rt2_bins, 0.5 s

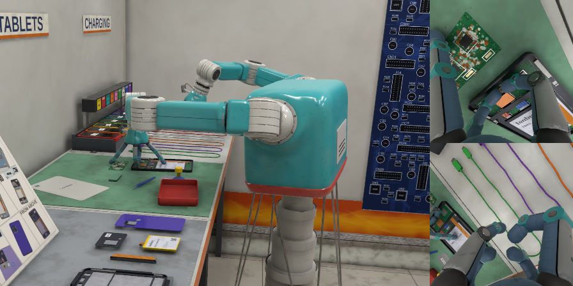R 468 -150 915, 33 12 -94, -88 -33 -35, 6, tips 0 0 123, 19 0 91, 0 19 91, -19 0 91. L 542 80 806, -3 -1 -100, 38 -93 0, 4, tips 0 9 110, 90 0 114, 0 -9 111, -90 0 114. Base. Camera -283 1464 1303, 35 -90 -25, -93 -38 4

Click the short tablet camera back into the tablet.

0 128 128 128 128 128 128 242 128 128 128 128 128 128 128 128 128 128 128 128 128 129 129 128 128 128 230 128 132 128 127 128 129 128 123 129 129 128 129 128 128 128
